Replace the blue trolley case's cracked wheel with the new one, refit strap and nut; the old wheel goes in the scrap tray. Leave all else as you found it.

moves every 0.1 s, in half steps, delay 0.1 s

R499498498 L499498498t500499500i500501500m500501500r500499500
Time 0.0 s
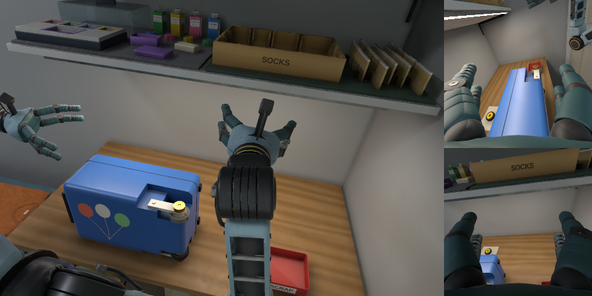C533 R524563369516510598598511483112t519434631i519566631m481566631r481434631e520632302 L412593400599510496493528404112t519566631i519434631m481434631r481566631e312631358

L505490497500500504500t500488500i500512500m500512500r500488500
L515476494500500509500t500488500i500512500m500512500r500488500
L533454489501500518500t500489500i500511500m500511500r500489500
L549432482502500529500t500489500i500511500m500511500r500489500
L561420471502500537500t500489500i500511500m500511500r500489500
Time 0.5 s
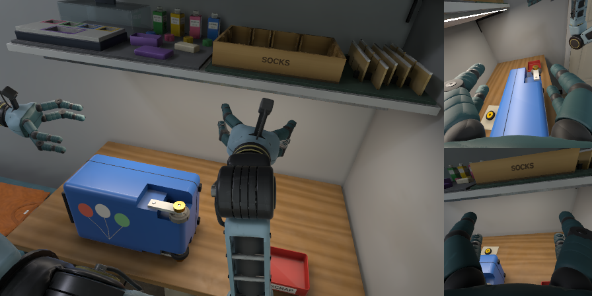C533 R524563369516510598598511483112t519434631i519566631m481566631r481434631e520632302 L416587399598519496491528404086t519551631i519448631m481448631r481552631e314624365

L565420460504500544500t500489500i500511500m500511500r500489500
L560432448503498546500t500489500i500511500m500511500r500489500
L553450443504498548500t500489500i500511500m500511500r500489500
L543470442502498549500t500489500i500511500m500511500r500489500
L534488442502500549500t500488500i500512500m500512500r500488500
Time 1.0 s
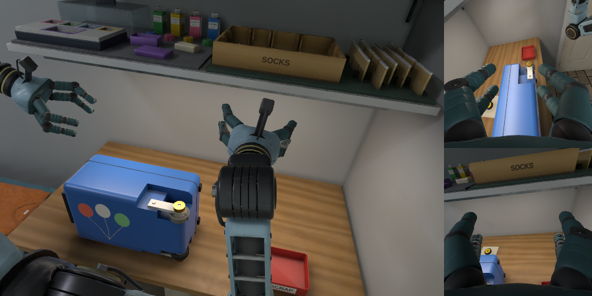C533 R524563369516510598598511483112t519434631i519566631m481566631r481434631e520632302 L429576389586550497482525405052t519533631i519464632m481464632r481536632e328602381

L527506449502500549500t500489500i500512500m500512500r500488500
L520518454504500548500t500494499i500511499m500511499r500489499
L517532461504500548500t500496499i500506499m500506499r500494499
L515540464502500549500t500496499i500505499m500505499r500495499
L513552470502500549500t500490497i500513496m500513496r500487496
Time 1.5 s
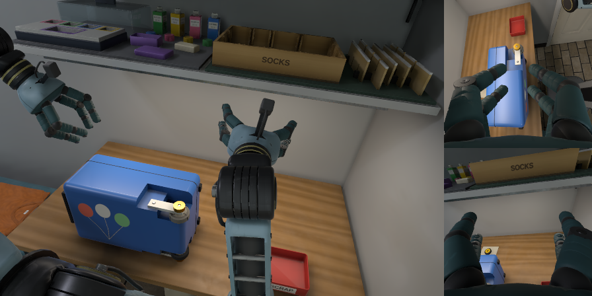C533 R524563369516510598598511483112t519434631i519566631m481566631r481434631e520632302 L433580381566575498475519405029t519522631i519477631m481477631r481523631e338589385

L511560474502500549500t500497500i500506499m500506499r500494499
L511572478504500548500t500503501i500498501m500498501r500502501
L511582483504500548500
L512594484502500549500e548478496
L511608487501500547500e550484495
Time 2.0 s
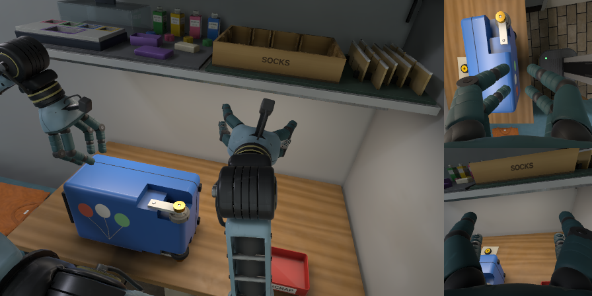C533 R524563369516511598598511483112t519434631i519566631m481566631r481434631e520632302 L436597376532595499469509405025t519521631i519480631m481480631r481520631e352581385

L511614487502500545500e549482493
L508616489503498542500e549490493
L504600491503498535500e543500495
L501578493503500526500e532506496
L499548494502500515500
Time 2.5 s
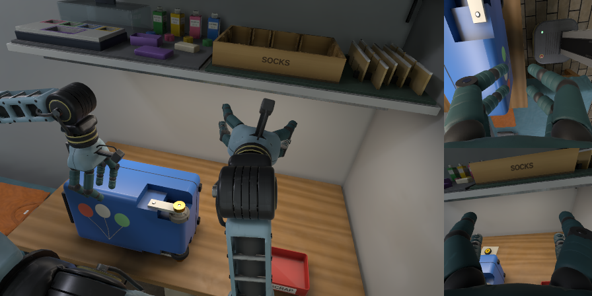C533 R524563369516511598598511483112t519434631i519566631m481566631r481434631e520632302 L438619374503600500468501405026t519521631i519479631m481479631r481521631e361580384

hold
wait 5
L496498497
hold
hold
hold
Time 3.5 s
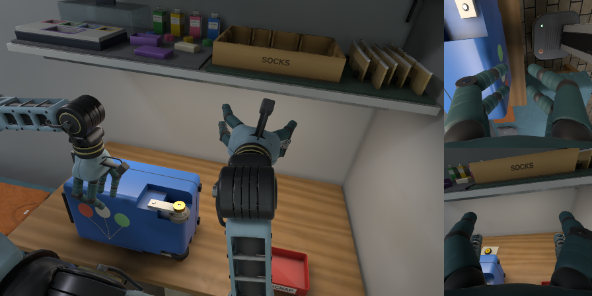C533 R524563369516510598598511483112t519434631i519566631m481566631r481434631e520632302 L437622374500600500468500405026t519521631i519479631m481479631r481521631e363580384

B501500498
B506498489
B516494474
L500500500 B527490456
R505504504 B536486442
B540484433
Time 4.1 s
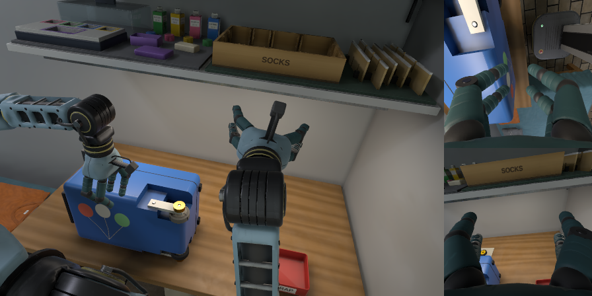C533 R531562365523510597597511476112t519434631i519566631m481566631r481434631e524632299 L445622376501600501462501407026t519521631i519479631m481479631r481521631e372580392

B542483430
B539484434
B534486443
B525490457
B515494474
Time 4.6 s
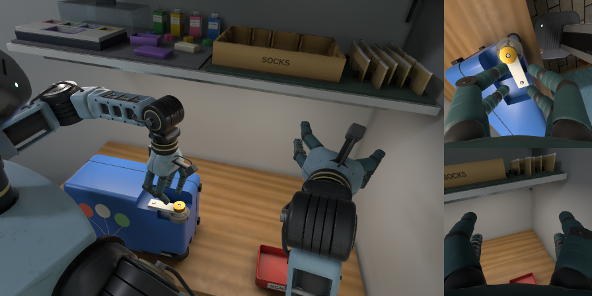C533 R563563351546511588588511453112t519434631i519566631m481566631r481434631e538632287 L481622381500600500441500419026t519521631i519479631m481479631r481521631e415580415

hold
hold
hold
hold
hold
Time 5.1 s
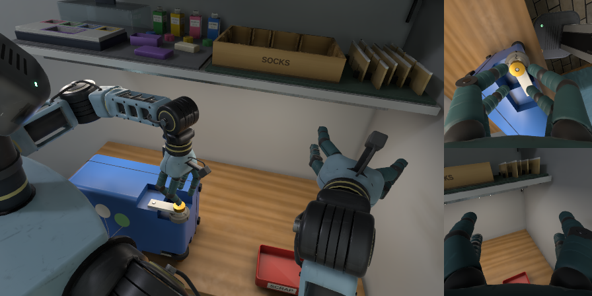C533 R564563348548510587586511451112t519434631i519566631m481566631r481434631e538632286 L484622381500600500438501421026t519521631i519479631m481479631r481521631e418580416

hold
hold
hold
L493512499
L492528502
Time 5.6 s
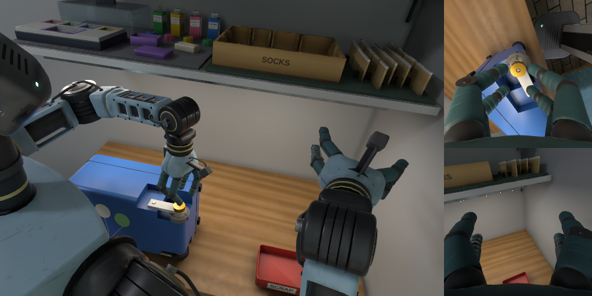C533 R565563348548510587586511451112t519434631i519566631m481566631r481434631e538632286 L485622381500600500438500421026t519521631i519479631m481479631r481521631e418580416

L492544502
L493548504
L494544501
L494536501
L495522498
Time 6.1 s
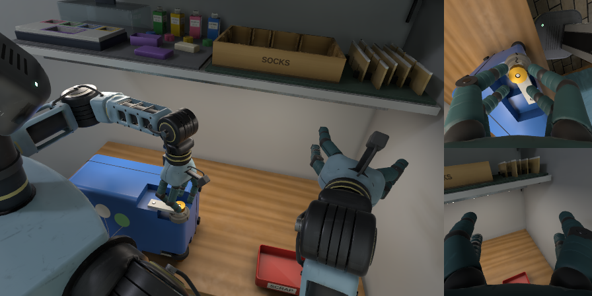C533 R565563348548511587586511451112t519434631i519566631m481566631r481434631e538632286 L484631382500600500438500421026t519521631i519479631m481479631r481521631e417585417

hold
L497502499
Lt500496500i500505500m500505500r500495500
hold
Lt500496500i500505500m500505500r500495500
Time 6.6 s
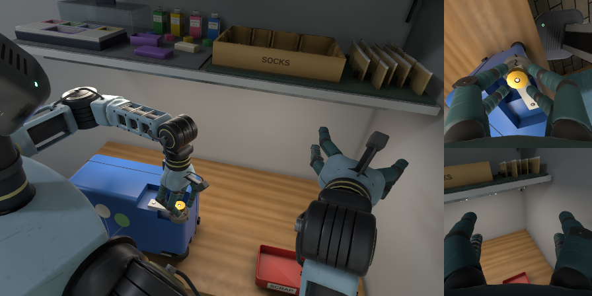C533 R565563348548510587586511451112t519434631i519566631m481566631r481434631e538632286 L484633382500600500438500421022t519519631i519481631m481481631r481519631e416585417

Lt500496500i500505500m500505500r500495500
Lt500496500i500505500m500505500r500495500
Lt500499500i500501500m500501500r500499500
Lt500497499i500506498m500505498r500495498
Lt500494498i500510496m500509496r500491496
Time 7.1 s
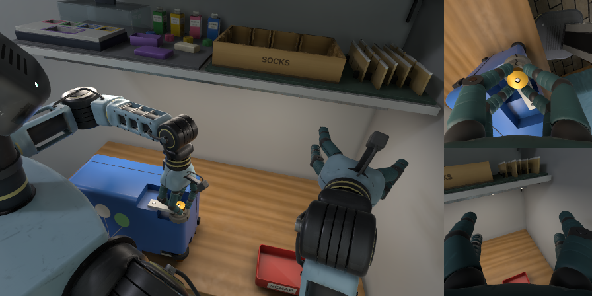C533 R565563348548511587586511451112t519434631i519566631m481566631r481434631e538632286 L484633382500600500438500421012t519514631i519486631m481487631r481513631e416585417

Lt500493497i500513495m500512495r500488495
Lt500496498i500510496m500508497r500492497
L496498497500492500500
L496498497500454500500
L496498497499410498500i500510496m500507497r500492497
